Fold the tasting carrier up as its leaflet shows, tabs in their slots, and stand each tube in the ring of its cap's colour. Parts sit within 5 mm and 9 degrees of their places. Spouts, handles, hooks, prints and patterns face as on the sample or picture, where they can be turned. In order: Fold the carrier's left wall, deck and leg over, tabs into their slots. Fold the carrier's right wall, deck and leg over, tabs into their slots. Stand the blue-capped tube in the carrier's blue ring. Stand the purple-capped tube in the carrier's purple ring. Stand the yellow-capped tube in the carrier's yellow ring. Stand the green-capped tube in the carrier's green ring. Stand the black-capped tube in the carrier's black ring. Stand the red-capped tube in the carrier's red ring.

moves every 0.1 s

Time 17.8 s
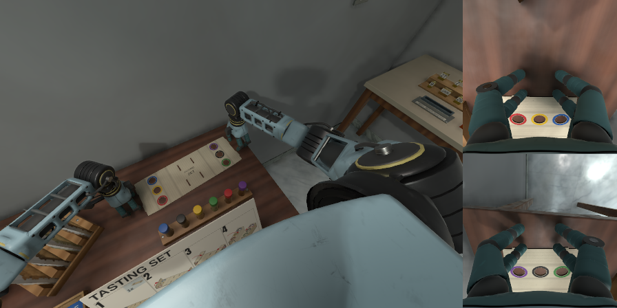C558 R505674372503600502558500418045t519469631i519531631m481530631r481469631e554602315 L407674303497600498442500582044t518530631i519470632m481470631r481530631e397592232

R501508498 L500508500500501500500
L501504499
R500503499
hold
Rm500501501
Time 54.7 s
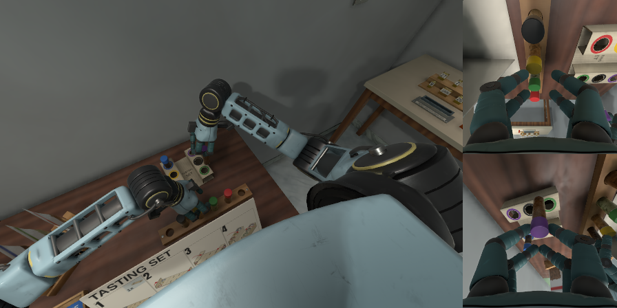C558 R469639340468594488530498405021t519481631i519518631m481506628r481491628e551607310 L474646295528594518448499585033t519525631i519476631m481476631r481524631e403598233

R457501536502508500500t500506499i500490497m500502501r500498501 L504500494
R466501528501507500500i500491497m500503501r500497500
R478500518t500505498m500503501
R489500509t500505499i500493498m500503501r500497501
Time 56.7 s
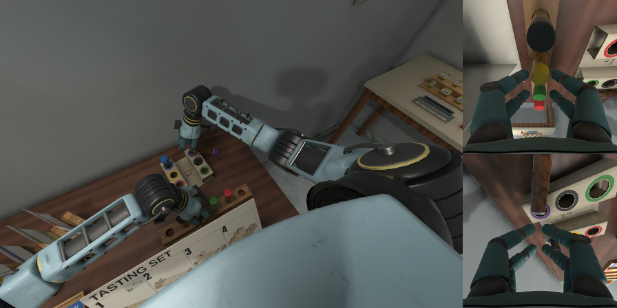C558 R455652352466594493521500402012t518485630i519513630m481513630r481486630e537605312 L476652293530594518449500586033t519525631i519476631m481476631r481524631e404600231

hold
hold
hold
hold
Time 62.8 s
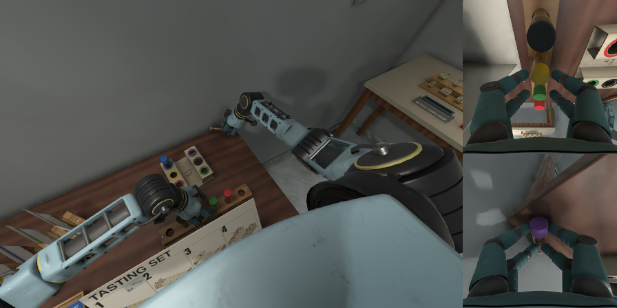C558 R493671389457588519486514402025t518478631i519520631m481509631r481491631e552604313 L476652293530594518449500586033t519525631i519476631m481476631r481524631e404600231

Rt500501500m500499500r500501500
Rt500502500i500497500m500498499r500502499
hold
Rt500502500
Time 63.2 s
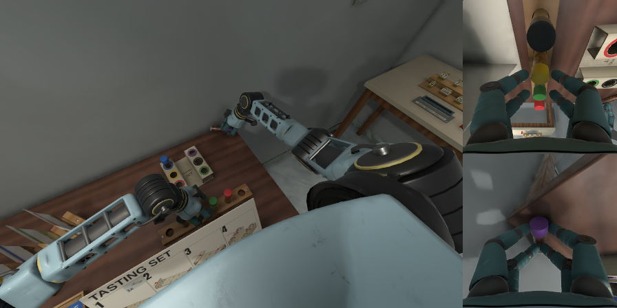C558 R493671389457588519485514402024t518479631i519519631m481507631r481493631e552604313 L476652293530594518449500586033t519525631i519476631m481476631r481524631e404600231

Ri500497499r500502499
Rt500502499
hold
R500499498
R503495494
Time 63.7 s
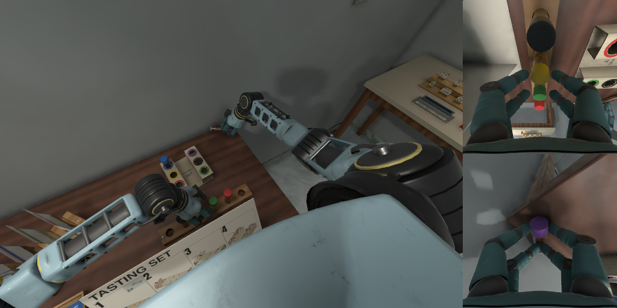C558 R493671389457588519486514402023t518479631i519519631m481507631r481493631e552604313 L476652293530594518449500586033t519525631i519476631m481476631r481524631e404600231

R507490490
R510481484
R510472480
R504464477499498499500e523502491
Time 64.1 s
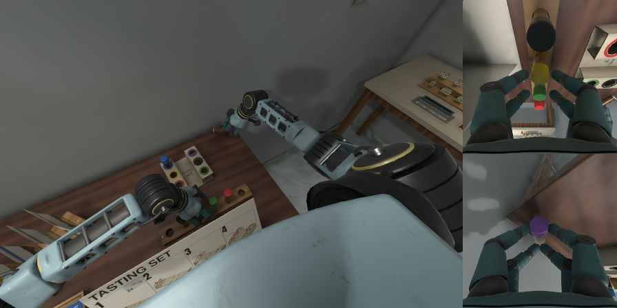C558 R496664384457588519485514402023t518479631i519519631m481507631r481493631e559605310 L476652293530594518449500586033t519525631i519476631m481476631r481524631e404600231

R497459476497497498500
R487458475495494496500
R480459475492492495500
R474461476491491494500
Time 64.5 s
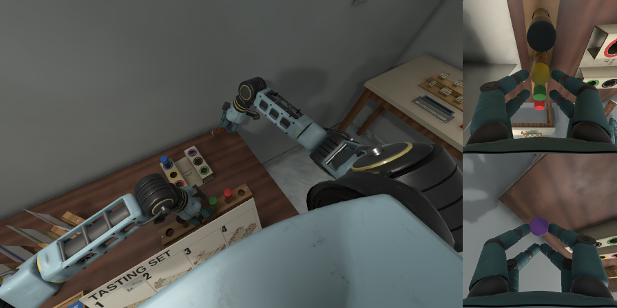C558 R492651376460591511492509401023t518479631i519519631m481507631r481493631e563604310 L476652293530594518449500586033t519525631i519476631m481476631r481524631e404600231

R473464478491491494500
R477471481493492495500
R483478486494494496500
R490487491
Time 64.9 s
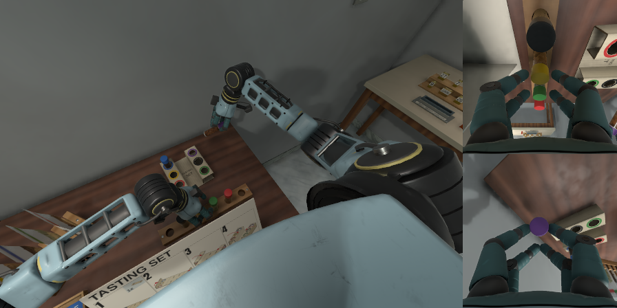C558 R485642370465594501501501400023t518479631i519519631m481507631r481493631e557602315 L476651293530594518449500586033t519525631i519476631m481476631r481524631e404600231

R495493495498498499500
hold
hold
hold
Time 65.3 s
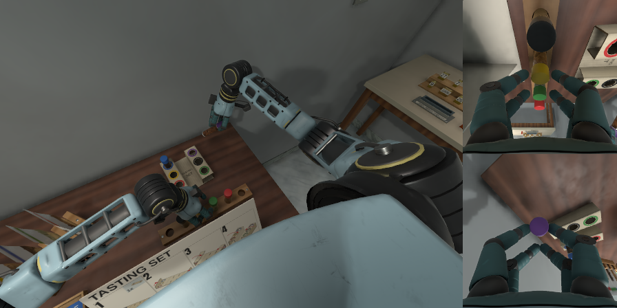C558 R484641369466594499502500400023t518479631i519519631m481507631r481493631e556601316 L476651293530594518449500586033t519525631i519476631m481476631r481524631e404600231

R498499498501498498500t500503499i500495498m500496498r500504498
R495499496502496496500t500506499i500490497m500492496r500508496
R490500492504493492500i500490497m500491496r500509496
R486500489506490489500i500490497
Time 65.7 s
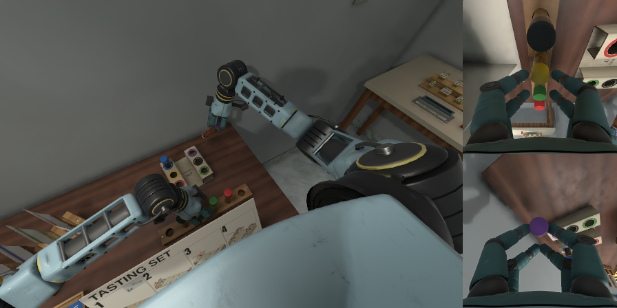C558 R482641368471596500508502400022t518480631i519518631m481506630r481494630e554600317 L476652293530594518449500586033t519525631i519476631m481476631r481524631e404600231

R483500487507488487500t500506498
R482501486507486486500
R482501485507486485500
R482501485508486485500
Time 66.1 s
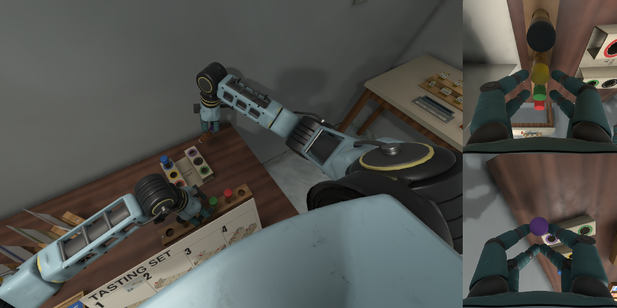C558 R477642364485599504522507403021t518480631i519518631m481506630r481494630e547599319 L476652293530594518449500586033t519525631i519476631m481476631r481524631e404600231

R482501486508486485500
R482501486508486485500
R482501485507486485500
R482501485508486486500
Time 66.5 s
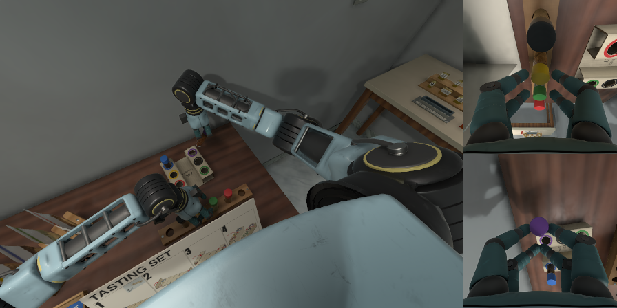C558 R471642360504599513542511410021t518480631i519518631m481506630r481494630e539597320 L476651293530594518449500586033t519525631i519476631m481476631r481524631e404600231

R482501485508486486500
R482501486508486486500
R482501485508486485500
R482501485508486485500
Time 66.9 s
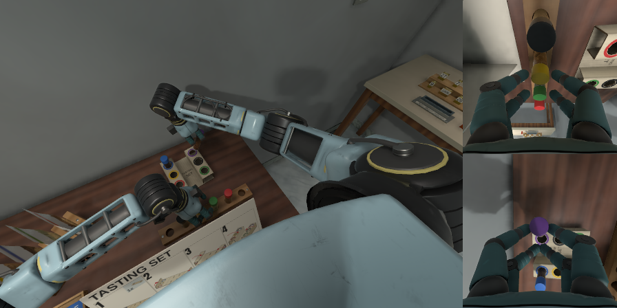C558 R465643355518595524558510419021t518480631i519518631m481506630r481494630e529595319 L476651293530594518449500586033t519525631i519476631m481476631r481524631e404600231

R482501485508486485500
R483502486507486485500
R484501487507486486500
R485501487507487487500
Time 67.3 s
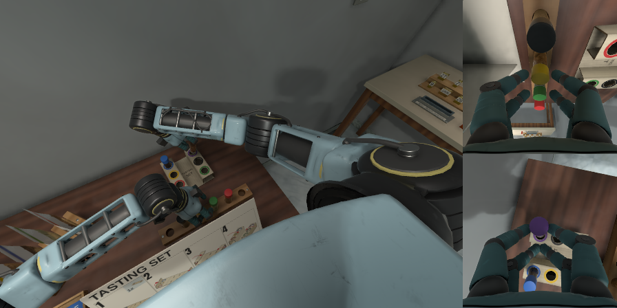C558 R459644351529589536572505431021t518480631i519518631m481506630r481494630e519592317 L476651293530594518449500586033t519525631i519476631m481476631r481524631e404600231

R488501489506490490500
R491501491504492492500
hold
R499499497501498498500
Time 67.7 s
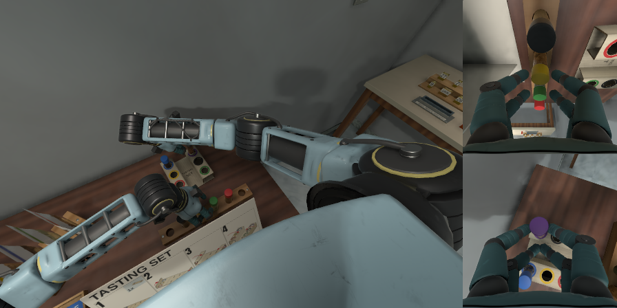C558 R456644349533584543578501438021t518480631i519518631m481506630r481494630e513591314 L476651293530594518449500586033t519525631i519476631m481476631r481524631e404600231

R501499499
hold
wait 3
R501500499
R502500500
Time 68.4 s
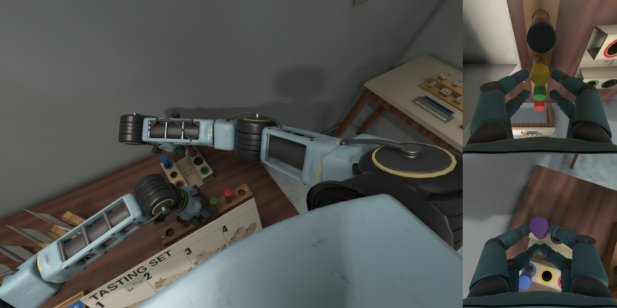C558 R456644349533584543578501438021t518480631i519518631m481506630r481494630e513591314 L476651293530594518449500586033t519525631i519476631m481476631r481524631e404600231

hold
hold
R501500499
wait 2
R501500499501500499500
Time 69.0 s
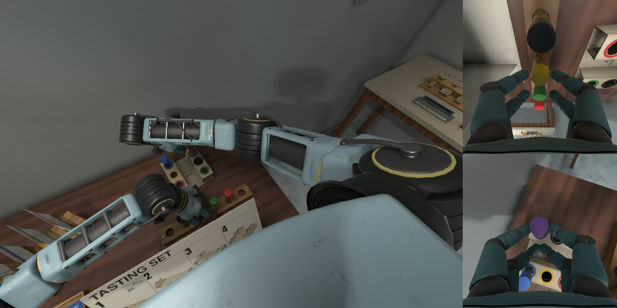C558 R456644349533584543578501438021t518480631i519518631m481506630r481494630e514591314 L476651293530594518449500586033t519525631i519476631m481476631r481524631e404600231

R501501500
R501502500502500499500
R501503500502500499500
R501505499
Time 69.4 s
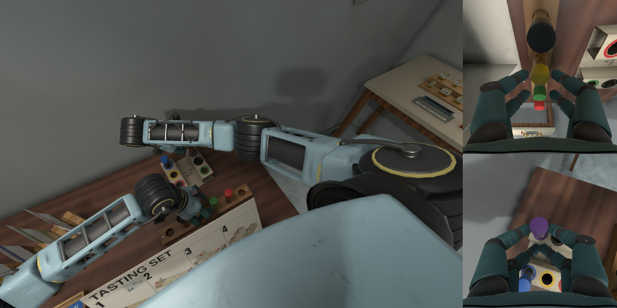C558 R456645349534582545578501438021t518480631i519518631m481506630r481494630e513591314 L476651293530594518449500586033t519525631i519476631m481476631r481524631e404600231

R501508499
R501511499
R501514499
R501518499
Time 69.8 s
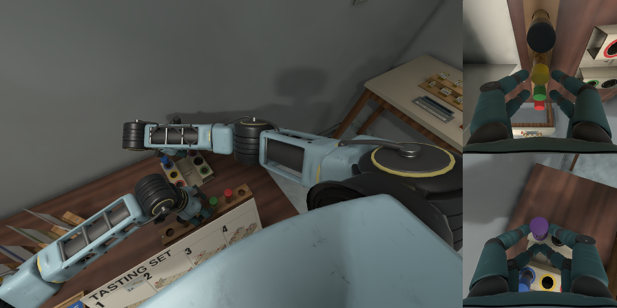C558 R456650349535582545578501438021t518480631i519518631m481506630r481494630e512592312 L476651293530594518449500586033t519525631i519476631m481476631r481524631e404600231

R501522499
R501522499
R501519499
R501511499
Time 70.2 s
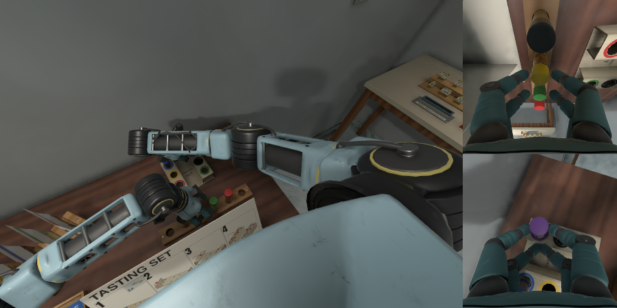C558 R456657349535582545578501438021t518480631i519518631m481506630r481494630e511594310 L476651293530594518449500586033t519525631i519476631m481476631r481524631e404600231

R501505499
hold
hold
hold
R501500500t500503499i500495498m500496498r500504498 Lt500495500i500505500m500504500r500496501
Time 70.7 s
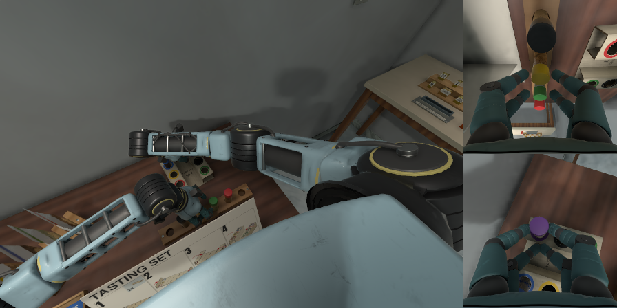C558 R456657349535582545578501438021t519480631i519518631m481506630r481494630e510594310 L476652293530594518449500586033t519525631i519476631m481476631r481524631e404600231

Rt500500501i500500501m500501500r500501500 L500499500
R501499500t500498500i500502500m500502500r500498500 Lt500495500i500505500m500504500r500496500
R501498499t500496500i500504500m500504500r500496500 Lt500496500i500504500m500504500r500495500
R501490499t500492500i500508500m500513500r500486500 L501499499t500497499i500507498m500505499r500494498
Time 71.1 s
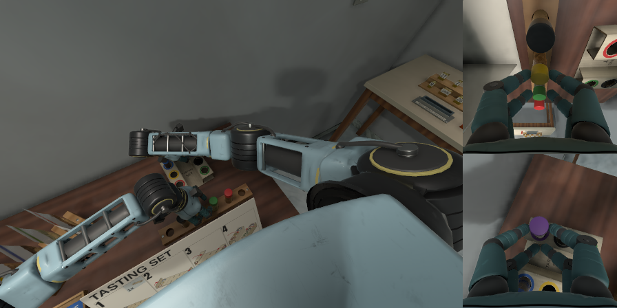C558 R456657349535582545578501438028t519477631i519521631m481509630r481491630e510594309 L476651293530594518449500586023t519520631i519480632m481481631r481519631e404600231

R502480499m500515501r500484501 L501498499t500491496i500516494m500514495r500485494
R507468496499502503500t500499500i500502500 L501491499t500485494i500525489m500521491r500478490
R515463493497505506500t500503500m500507500 L501483500t500485494r500482492
R525471488494509510500 L499471502500499500500t500484494i500525489m500511495
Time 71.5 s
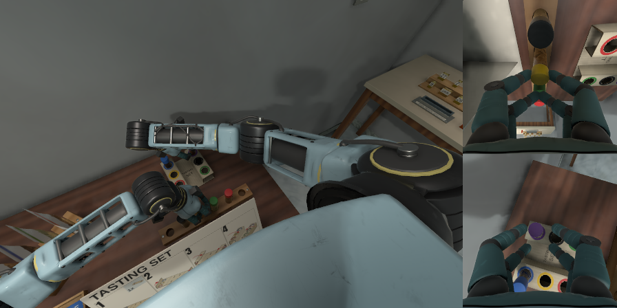C558 R459647348532585543576504435034t519475631i519525631m481523631r481477631e516593314 L476648293530594518449500586020t519518630i519482631m481493626r481505626e404600231

R533484485492512513500r500498500 L495464507500497500500t500485495i500523490m500508496r500492497
R538494483491514515500 L485469521500493500500t500486495i500522491m500507497r500494497
R539498482491514515500 L474482535500488500500t500487496i500521492m500506498r500495498
R537499479491515515500 L466493545499485500500t500488496i500519492m500505498r500496498
